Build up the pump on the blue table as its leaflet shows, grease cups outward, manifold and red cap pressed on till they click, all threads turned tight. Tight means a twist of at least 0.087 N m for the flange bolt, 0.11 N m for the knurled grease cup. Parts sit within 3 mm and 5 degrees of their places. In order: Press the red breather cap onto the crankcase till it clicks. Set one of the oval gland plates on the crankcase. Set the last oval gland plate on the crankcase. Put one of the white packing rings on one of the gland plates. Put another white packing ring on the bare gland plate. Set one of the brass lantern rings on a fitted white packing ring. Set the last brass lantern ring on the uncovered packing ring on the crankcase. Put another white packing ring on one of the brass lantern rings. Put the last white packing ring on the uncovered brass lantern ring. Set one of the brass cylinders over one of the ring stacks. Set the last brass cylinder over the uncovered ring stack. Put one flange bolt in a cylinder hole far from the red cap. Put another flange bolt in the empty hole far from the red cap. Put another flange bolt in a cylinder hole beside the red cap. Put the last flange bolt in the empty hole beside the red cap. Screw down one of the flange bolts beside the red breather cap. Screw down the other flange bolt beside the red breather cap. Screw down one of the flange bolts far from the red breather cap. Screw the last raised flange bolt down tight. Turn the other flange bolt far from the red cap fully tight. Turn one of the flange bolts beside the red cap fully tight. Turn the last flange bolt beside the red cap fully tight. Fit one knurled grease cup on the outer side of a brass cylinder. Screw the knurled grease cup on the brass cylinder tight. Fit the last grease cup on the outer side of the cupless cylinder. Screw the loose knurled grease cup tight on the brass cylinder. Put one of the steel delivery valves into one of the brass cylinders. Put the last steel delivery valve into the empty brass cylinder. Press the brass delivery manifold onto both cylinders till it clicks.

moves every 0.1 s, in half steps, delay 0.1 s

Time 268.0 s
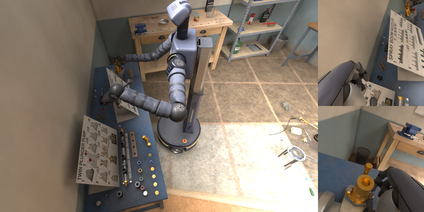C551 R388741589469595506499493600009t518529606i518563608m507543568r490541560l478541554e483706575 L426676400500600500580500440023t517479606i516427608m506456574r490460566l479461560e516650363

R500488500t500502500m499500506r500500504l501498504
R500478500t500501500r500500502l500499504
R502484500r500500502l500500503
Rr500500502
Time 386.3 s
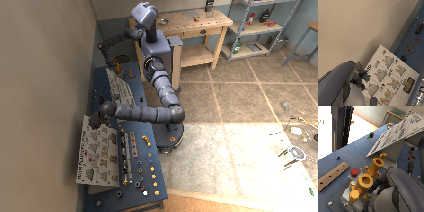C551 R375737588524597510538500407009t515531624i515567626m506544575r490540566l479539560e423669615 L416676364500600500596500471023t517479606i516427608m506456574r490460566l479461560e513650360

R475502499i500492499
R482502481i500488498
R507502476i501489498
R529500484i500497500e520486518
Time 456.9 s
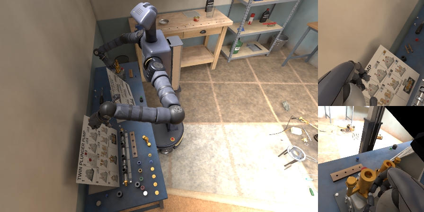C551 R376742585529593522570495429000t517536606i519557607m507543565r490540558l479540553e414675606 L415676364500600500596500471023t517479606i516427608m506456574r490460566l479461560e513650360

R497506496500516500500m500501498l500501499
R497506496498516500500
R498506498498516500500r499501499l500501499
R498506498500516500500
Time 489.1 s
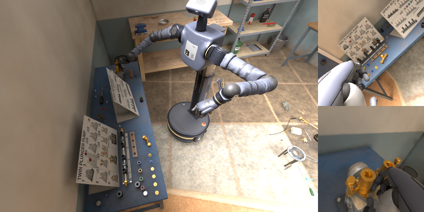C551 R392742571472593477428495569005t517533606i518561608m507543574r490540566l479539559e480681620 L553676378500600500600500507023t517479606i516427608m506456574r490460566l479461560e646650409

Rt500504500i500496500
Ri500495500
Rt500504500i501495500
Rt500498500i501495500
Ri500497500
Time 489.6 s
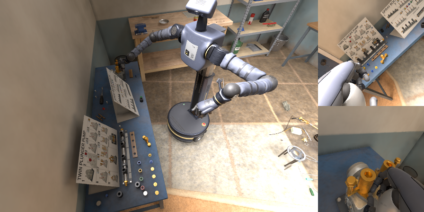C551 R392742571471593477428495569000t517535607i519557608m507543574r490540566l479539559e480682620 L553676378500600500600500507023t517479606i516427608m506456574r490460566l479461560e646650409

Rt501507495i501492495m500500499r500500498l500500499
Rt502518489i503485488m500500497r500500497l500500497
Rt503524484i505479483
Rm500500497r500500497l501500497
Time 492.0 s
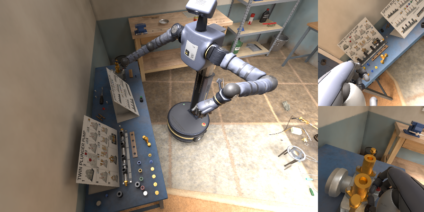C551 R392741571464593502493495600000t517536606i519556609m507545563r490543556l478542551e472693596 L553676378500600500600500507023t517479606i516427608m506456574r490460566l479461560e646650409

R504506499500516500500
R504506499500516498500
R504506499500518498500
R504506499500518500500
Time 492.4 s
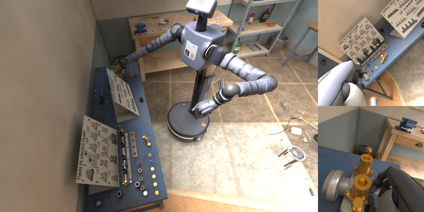C551 R392741571464593506504496600000t517536606i519556609m507545563r490543556l478542551e471694592 L553676378500600500600500507023t517479606i516427608m506456574r490460566l479461560e646650409

R504506499500516500500
R504506499500516498500e492496479
R504506499500518498500
R504506499502518500500
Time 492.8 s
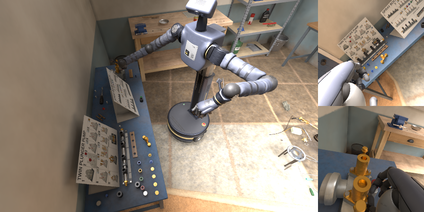C551 R393741571465593510516496599000t517536606i519556609m507545563r490543556l478542551e469693587 L553676378500600500600500507023t517479606i516427608m506456574r490460566l479461560e646649409

R504506499502516500500
R504506499500516498500
R504506499500516498500
R502506500500512500500
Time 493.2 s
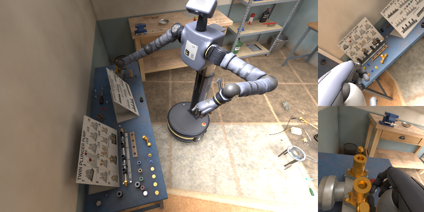C551 R393741571466593514527495596000t517536606i519556609m507545563r490543556l478542551e468693583 L553676378500600500600500507023t517479606i516427608m506456574r490460566l479461560e646650409

R502506500500508500500
hold
hold
R500504502500498498500t503519488i504481486
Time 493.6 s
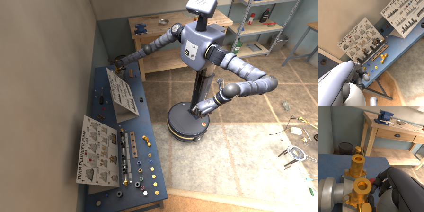C551 R393741571467593516531495595000t517536606i519556609m507545563r490543556l478542551e468693581 L553676378500600500600500507023t517479606i516427608m506456574r490460566l479461560e646650409

R498502502500494498500t501507497i501493496
R498502502500492500500t500499500i500501500
R498502502500492500500t500498500i500502500
R498502502500490500500t500496500i500504500
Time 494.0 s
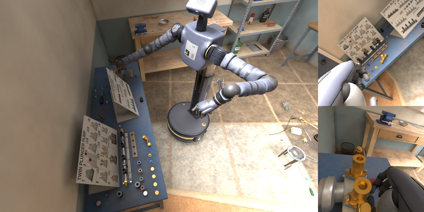C551 R392741571466593514527495596000t517536606i518556609m507545563r490543556l478542551e468693583 L553676378500600500600500507023t517479606i516427608m506456574r490460566l479461560e646650409

R496500503500486500500t500495501i499505500
R496498503500478500500t500496500i499505499m500499505r500498504l500498504
R500496502500474500500t501500500i500503499m500500506r500499504l500499503
R502498502500482500500i500501500m500500507r500498507l501498506
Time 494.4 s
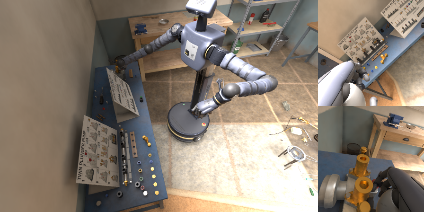C551 R392741571465593510514495599007t517531607i518562608m507544566r490542558l478541553e470693589 L553676378500600500600500507023t517479606i516427608m506456574r490460566l479461560e646650409

Rm500500506l500500503
R500500498500498500500i500499500m500499505r500500504l500500503
Rr500500502l500500502
R500500500500498500500r500500502
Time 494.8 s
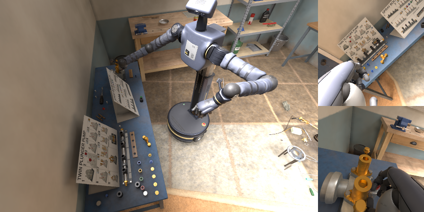C551 R392741571465593507508495600005t518532607i518562608m507543573r490541564l478540557e471694590 L553676378500600500600500507023t517479606i516427608m506456574r490460566l479461560e646650409

R498500502500484500500
R499498504500468500500r500500502l500500501
R501500504500452500500e518486568
R501500504500442500500
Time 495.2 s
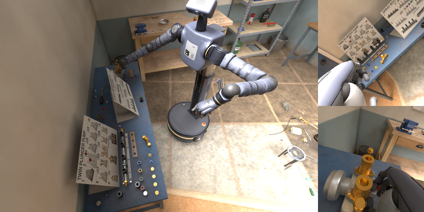C551 R392741571464593502492495600005t518532607i518562608m507543574r490540566l478540559e473692599 L553676378500600500600500507023t517479606i516427608m506456574r490460566l479461560e646650409

R498500502498440500500l501499501
R498498502498442500500
R498498502500448500500
R500498502500454500500
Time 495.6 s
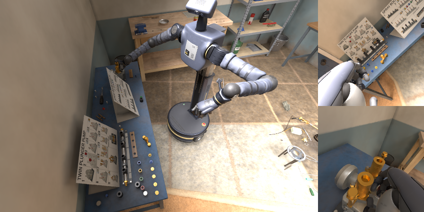C551 R392741571466593487451495587005t518532607i518562608m507543574r490541566l479539560e478687613 L553676378500600500600500507023t517479606i516427608m506456574r490460566l479461560e646650409

R500500500498462500500
R498500500498470500500e506472531
R498502500500480500500
R498504500500488500500
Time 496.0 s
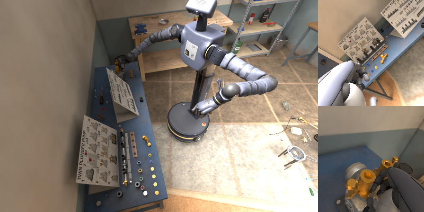C551 R392741571471593478431495572005t518532607i518561608m507543574r490540566l479539560e479682620 L553676378500600500600500507023t517479606i516427608m506456574r490460566l479461560e646650409

R498504500500494500500
hold
hold
Rt500504500i500496500
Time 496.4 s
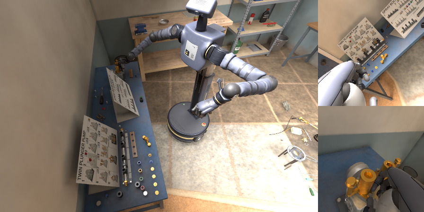C551 R392741571472593477428495569005t518532607i518561608m507543574r490540566l479539560e480681620 L553676378500600500600500507023t517479606i516427608m506456574r490460566l479461560e646650409

Rt500505500
Ri501495500
Rt500498500i501495500
Rt500498499i501495500
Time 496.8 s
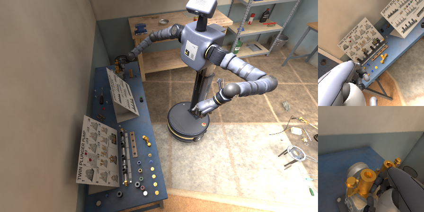C551 R392741571472593477428495569000t518535607i519557608m507543574r490540566l479539560e480681620 L553676378500600500600500507023t517479606i516427608m506456574r490460566l479461560e646650409

Ri501495499
Rt500504498i500496498r500500499
Rt501515493i502488492m500500498r500500497l500500498
Rt503523486i504481485m500500497
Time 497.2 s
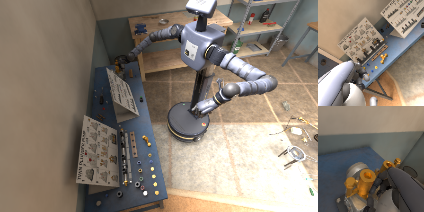C551 R392741571472593477428495569000t518534606i519554608m507543573r490540565l479539559e480681620 L553676379500600500600500507023t517479606i516427608m506456574r490460566l479461560e646650409

Rt503525483i505479482m500500497r500500497l501500497
Rt503526483i505477481m500500497r500500497l501501497
Rm500500497
Rm500500497r500500497l500500498
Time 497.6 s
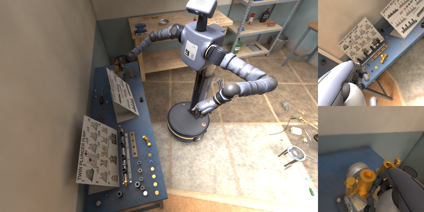C551 R392741571472593477428495569000t518535607i519555609m507543569r490540562l479540556e480681620 L553676378500600500600500507023t517479606i516427608m506456574r490460566l479461560e646650409

Rt504525482i506476480m500500497r500500497l500500498
hold
Rm500500497r500501497l500501498
R502504498500506500500
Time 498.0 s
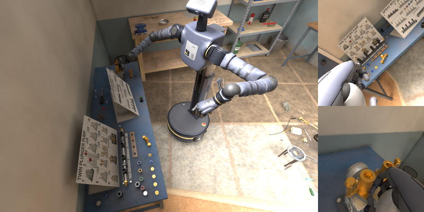C551 R392741571472593477428495569000t517535607i519555609m507543566r491541559l479540553e480681620 L553676378500600500600500507023t517479606i516427608m506456574r490460566l479461560e646650409

R502506500500512500500
R504506499500516500500m500501498r499501498l500501498
R504506499500516500500
R504508499500516498500
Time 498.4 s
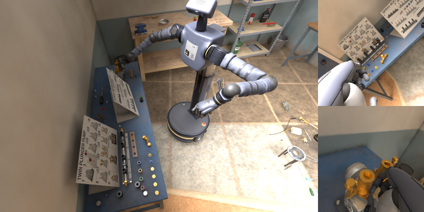C551 R392741571469593480435494576000t517535607i519555609m507544563r490542556l478541551e479683618 L553676378500600500600500507023t517479606i516427608m506456574r490460566l479461560e646650409

R504508499500516498500
R504508499500518498500
R504508499500518498500
R504508499500518500500
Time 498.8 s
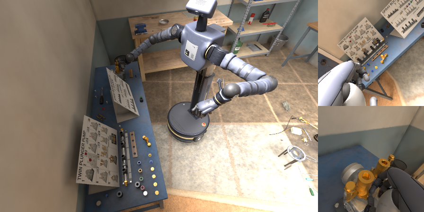C551 R392741571467593483444495583000t517535607i519555609m507544563r490542556l478541551e478686615 L553676378500600500600500507023t517479606i516427608m506456574r490460566l479461560e646650409

R504508499500516500500
R504508499502516498500
R504508499502518498500
R504508499500518498500
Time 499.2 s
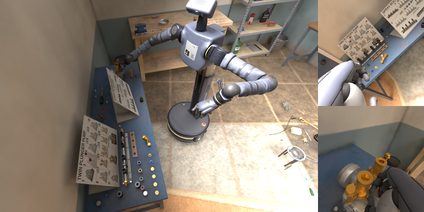C551 R392741571465593487454495588000t516535607i519555609m507544563r490542556l478541551e477688611 L553676378500600500600500507023t517479606i516427608m506456574r490460566l479461560e646650409

R504508499500518498500
R504508499500516498500
R504508499500516500500
R504508499500518500500
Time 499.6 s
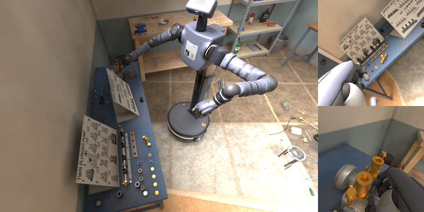C551 R392741571464593491464495593000t516535607i519556609m507544563r490542556l478541551e476690608 L553676378500600500600500507023t517479606i516427608m506456574r490460566l479461560e646650409

R502508500500516498500
R502508500502510498500
hold
hold
